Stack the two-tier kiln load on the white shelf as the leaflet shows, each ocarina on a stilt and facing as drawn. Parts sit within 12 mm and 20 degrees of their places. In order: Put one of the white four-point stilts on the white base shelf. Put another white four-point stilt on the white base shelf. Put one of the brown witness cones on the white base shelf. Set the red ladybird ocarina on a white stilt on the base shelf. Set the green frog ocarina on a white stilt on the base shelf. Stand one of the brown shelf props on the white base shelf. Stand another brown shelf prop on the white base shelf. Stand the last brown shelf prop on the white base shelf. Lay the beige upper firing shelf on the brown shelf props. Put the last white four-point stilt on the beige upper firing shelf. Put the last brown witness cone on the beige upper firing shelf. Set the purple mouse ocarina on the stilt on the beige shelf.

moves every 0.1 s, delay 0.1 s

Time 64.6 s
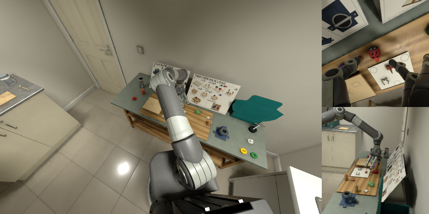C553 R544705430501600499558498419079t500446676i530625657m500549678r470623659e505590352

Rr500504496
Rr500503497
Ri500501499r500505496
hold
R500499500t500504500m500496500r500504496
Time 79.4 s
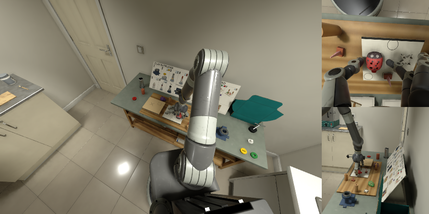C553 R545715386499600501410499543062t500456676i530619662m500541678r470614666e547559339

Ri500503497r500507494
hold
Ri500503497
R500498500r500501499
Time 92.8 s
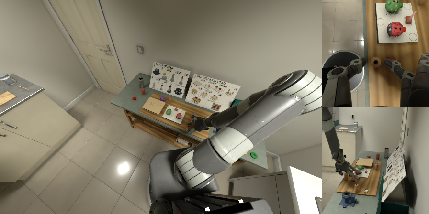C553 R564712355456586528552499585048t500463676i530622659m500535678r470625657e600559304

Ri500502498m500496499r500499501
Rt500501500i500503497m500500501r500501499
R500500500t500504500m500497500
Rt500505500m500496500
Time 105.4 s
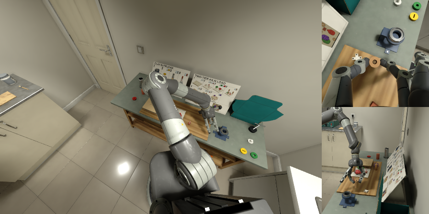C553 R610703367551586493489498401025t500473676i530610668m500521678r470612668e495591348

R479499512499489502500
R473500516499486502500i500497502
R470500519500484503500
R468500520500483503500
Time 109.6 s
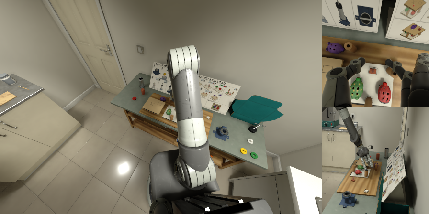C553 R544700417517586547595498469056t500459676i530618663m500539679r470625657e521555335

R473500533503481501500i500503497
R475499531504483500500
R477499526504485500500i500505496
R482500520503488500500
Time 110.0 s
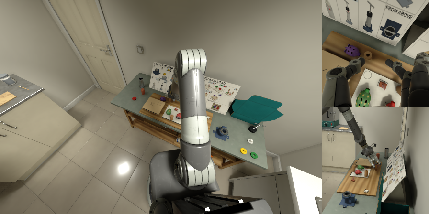C553 R531700431504584553600498496057t500459676i530616665m500539679r470625657e529559339

R490500513502493500500
R495500506502497501500i500505496
R498499502501499501500i500504496
hold
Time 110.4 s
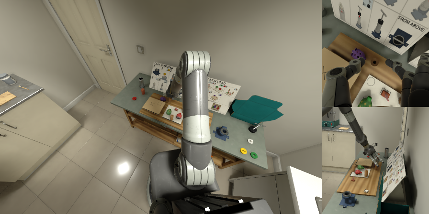C553 R527700436499583556600498505057t500459676i530621660m500539679r470625657e534561342

Ri500504496
Ri500503497
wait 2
R500510500i500503497
R500520500t500505500i500505495m500495500
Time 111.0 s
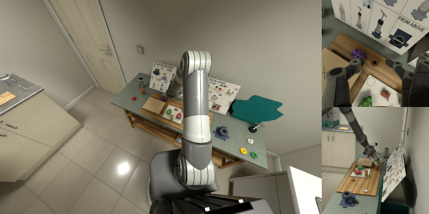C553 R527700436498583556600498505057t500459676i530620661m500539679r470625657e535561342

R499525500m500494500
R499524500t500505500
R500518499t500502500i500505495m500497499
R500511499t500505499i500503498m500493498r500495505
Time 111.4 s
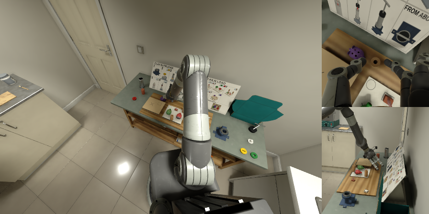C553 R527710436499583556600498505048t500463676i530619662m500534679r470625657e537568347

R500505500t500502499i500505495m500497499r500499500
Rt500504499i500502498m500494499r500496503
Rt500500501i500504496m500502501r500503498
Rt500503501m500498501
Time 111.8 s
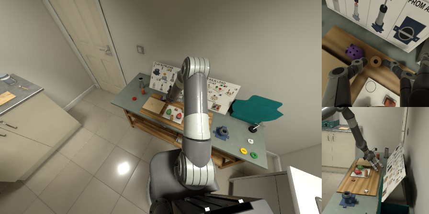C553 R527713436498583556600498505040t500466675i530622659m500530677r470622659e538570349

Rt500504501m500497501
Rt500505500
Rt500506500m500495500
Rt500506500m500495500
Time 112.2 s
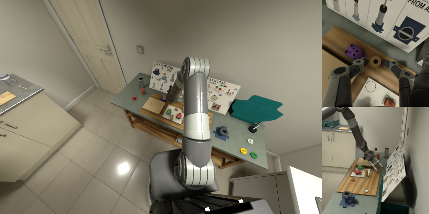C553 R527713436498583556600498505034t500469676i530625657m500527678r470625657e538570349

Rt500506500m500495500
Rt500506500m500495500
Rt500502499i500499501m500497499
Rt500503498i500495504m500493497r500494505
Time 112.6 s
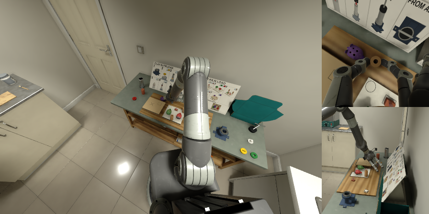C553 R527713436498583556600498505025t500475676i530625657m500524679r470625657e538570349

Ri500493506r500493506
Rt500505499i500492506m500492498r500493506
Ri500492506r500492506
Ri500492506r500492506
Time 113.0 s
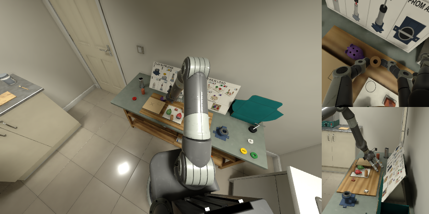C553 R527713436498583556600498505025t500474676i530619662m500522678r470619662e538570349

hold
Ri500494504r500494504
R500498500i500494504
R500491500
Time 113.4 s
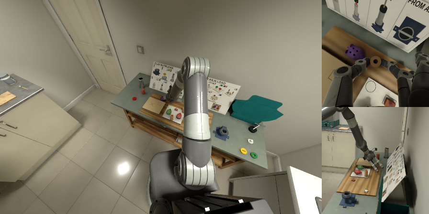C553 R527713436498583556600498505024t500475676i530611668m500523678r470611668e538570349

R500483500i500497502r500497502
R500478499
R500477499
R500486500
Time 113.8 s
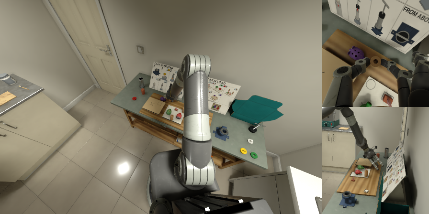C553 R527707436498583556600499505024t500475676i530606671m500523679r470607670e537566345

hold
R500500501
hold
R499499498
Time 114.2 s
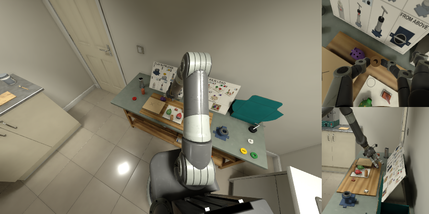C553 R527703436498583556600498505024t500475676i530606671m500523679r470606671e536563343

R499500488500499500500
R498500475
R498501462
R497503457500499500500
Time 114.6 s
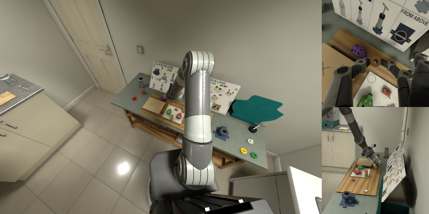C553 R527703430498583556600498506024t500475676i530606671m500523679r470606671e538561342

R497511468e509498498
R499518483e505508506
R499518493
R500512498t500504499m500494498
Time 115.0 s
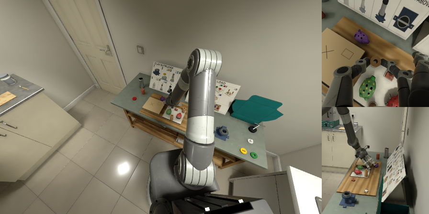C553 R526707417498583556600498507024t500475676i530606671m500523679r470606671e542560341

Rt500501500m500498500
R500501500t500499500m500501500
Rt500498500m500502500
Rt500496500m500503500
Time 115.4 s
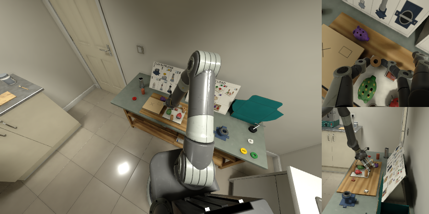C553 R526711416498583556600498507026t500474677i530606671m500524679r470606671e543562342

Rt500495500m500504500
Rt500492499i500509494m500508499r500509494
Rt500494499i500514491m500506499r500514490
Ri500514490r500514490
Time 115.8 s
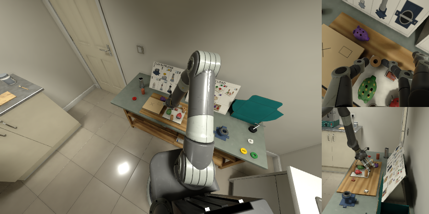C553 R526711416498583556600498507035t500469676i530607670m500528679r470608670e543562342

Ri500510492r500510492
Ri500506495r500506495
hold
Ri500502498r500503497
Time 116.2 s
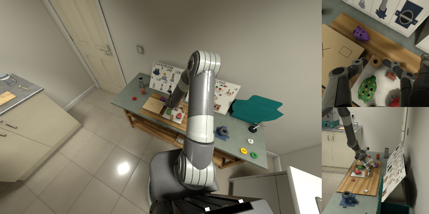C553 R526711416498583556600498507043t500466676i530623659m500532678r470622660e543562342

hold
hold
R500491500r500503497
R499482500499500500500
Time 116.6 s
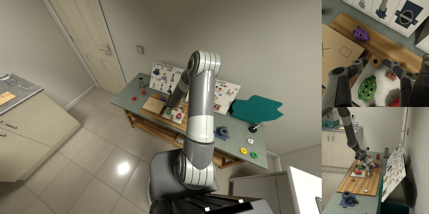C553 R526711416498583556600498507043t500465676i530624657m500532678r470622660e543562342

R493477500495503502500
R486478501492506503500
R480485503491507503500
R477493503491506503500
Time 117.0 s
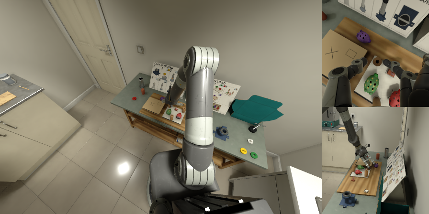C553 R523702416498586550600501502043t500465676i530624657m500532678r470622660e535555336

R477497503492506503500
R476498503492507502500e448508494
R472498503490508502500e449512494
R468500503489509502500
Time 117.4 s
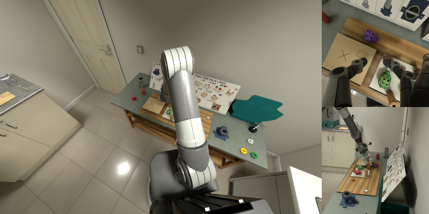C553 R512700417498592539599506492043t500465676i530624657m500532678r470622660e513556333

R466501504488510502500
R464503504487510502500
R465510504487510501500
R469516503487511501500
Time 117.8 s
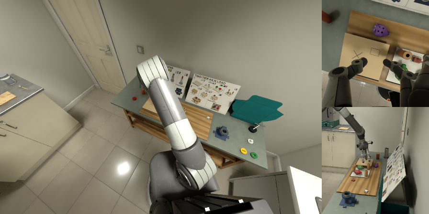C553 R497700418499598522597507476043t500465676i530624657m500532678r470622660e494565332

R476520503488510501500
R483521503490508500500
R490517502493506500500
R494512500496503501500
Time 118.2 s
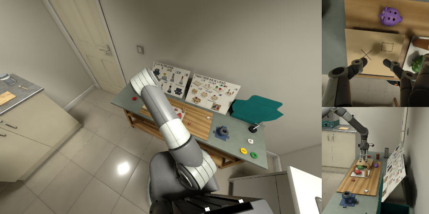C553 R486709419501600504592501460043t500465676i530624657m500532678r470622660e486580337

hold
hold
R500500500500500500500
hold
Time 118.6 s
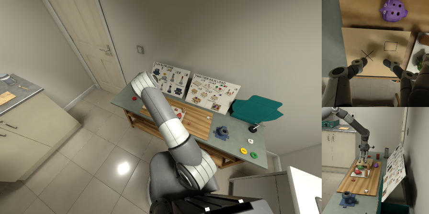C553 R485712419500600500591500458043t500465676i530624657m500532678r470622660e486584339

hold
Rt500499500m500501500
Rt500485503i500499500m500515502r500503497
Rt500456501i500497502m500538501r500501498
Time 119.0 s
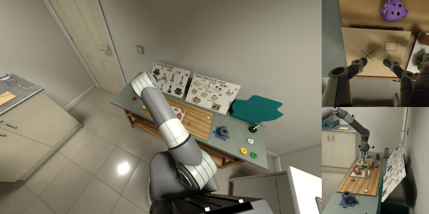C553 R485712419500600500591500458045t500465676i530624657m500533678r470622660e485584340

Rt500432491i500496503m500566492r500499500
Rt500432481i500496502m500561487r500502497
Rt500452479m500541486r500503497
Rt500474484m500526485
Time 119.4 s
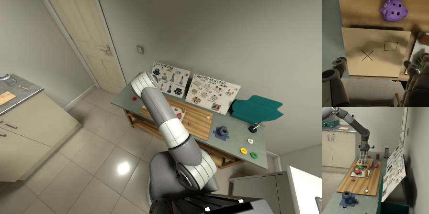C553 R485712419500600500591500458152t500399669i530619660m500599672r470617663e485584340

Rm500515490
hold
Rr500504495
Rt500497497
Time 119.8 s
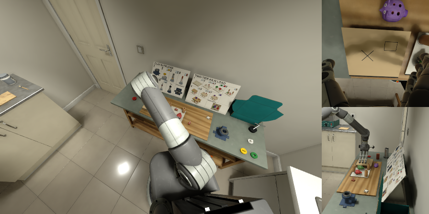C553 R485712419500600500591500458152t500382658i530619660m500618661r470617664e486584340

hold
Rr500505495
Rr500505494
Rr500505495
Rr500505495
Rr500505494
Rr500505495
Rr500505495
Rr500505494
Rr500505495
Rr500506494
Rr500505495
Rr500506494
Rr500506494
Rr500505495
Rr500505494
Rr500505495
R500502500r500505495
R500509500r500505495
R501516501t500503503i500496502m500497502r500501497
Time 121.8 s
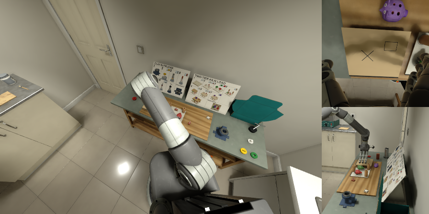C553 R485712419500600500591500458152t500380656i530619660m500618660r470616665e485584340

R501520501r500498499
R500518501t500503503r500501497
R500513500r500500498
R500508500
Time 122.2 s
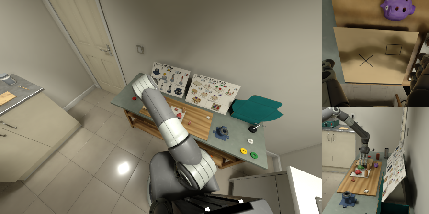C553 R485720419500600499591499458152t500383658i530615662m500615662r470614664e485590342

hold
hold
hold
Rt500507506i500494504m500495503r500495503
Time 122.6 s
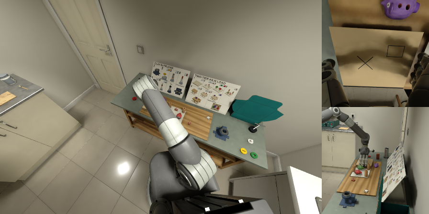C553 R485722419500600500591500458152t500384659i530615662m500615662r470615662e485591343

Rt500513511i500488509m500488508r500489508
Rt500514511i500488509r500489508
Rt500509506i500492505
Rt500508505i500496502m500498501r500497502
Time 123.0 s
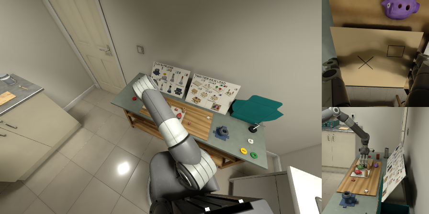C553 R485722420500600500591500458152t500392667i530607669m500606668r470607669e485591343

Rt500516509i500492504m500494503r500493504
Rt500525512i500487506m500489505r500488506
R501501499t500531514i500483508m500485507r500484507
R501499499t500530513
R501493499
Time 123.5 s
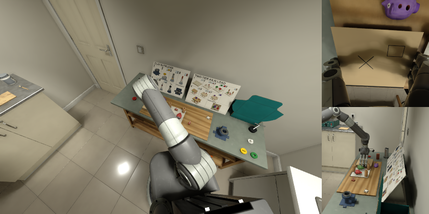C553 R484722420500600500591500458152t500394668i530606669m500605668r470605669e485591343

R501486499
R500482500
R500484500
R499494500t500517506i500493503m500495503r500493503
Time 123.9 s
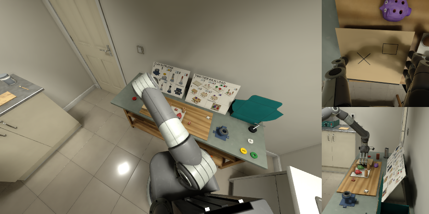C553 R484715420499600501591501458152t500414677i530593675m500594674r470594674e485587341

Rt500483493i500505499m500504500r500504500
Rt500475489i500508498m500506499r500507498
R500501500t500472487
Rt500489494
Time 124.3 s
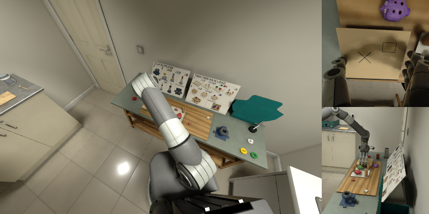C553 R485715419500600500591500457152t500403673i530596675m500597674r470596675e486586340

Rt500500499
Rt500504502
R500500500
R500497500500501500500t500504503i500496502m500496502r500496502
R500491500500503500500t500505503
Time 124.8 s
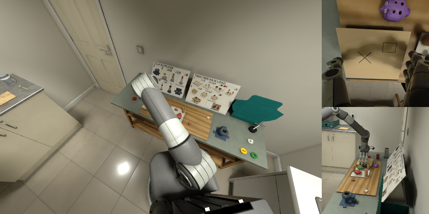C553 R485715419500600500590500457152t500399671i530598674m500598674r470598674e485586340

R500488500500509500500t500505503r500497502
R500491500500519500500t500505502i500497501m500498501r500501500
R499494500500527500500t500502501i500499501r500500501
R500495500500531500500t500502501i500498501r500499500
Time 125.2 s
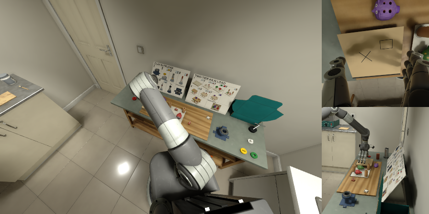C553 R485710420500600500579500439152t500405674i530594676m500594676r470595675e484585339

R500495500500532500500t500506503i500496502m500496502r500496502
R500494501500533500500t500499500i500500499m500500501r500499501
R499495501500533500500t500490494i500509494m500508495r500508495
R498497501500533500500t500483489i500516489m500515490r500514490
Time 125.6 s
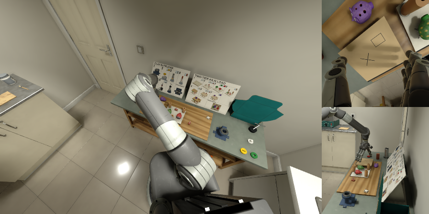C553 R484708420500600500539500408152t500406675i530592677m500593677r470594676e479586336

R498499501500532500500i500514491
R499502502500532500500
R500505501500531500500
R499506501500527500500
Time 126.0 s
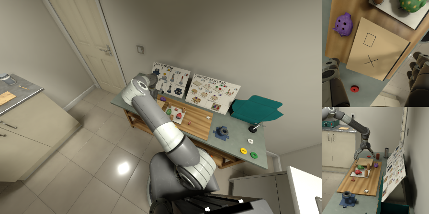C553 R484708420500600500489500401152t500391666i530607667m500607668r470607667e475591334

R499505500500522500500e488517496
R500502501500515499500e486519494
R499501500500509500500e490514495
R500501500
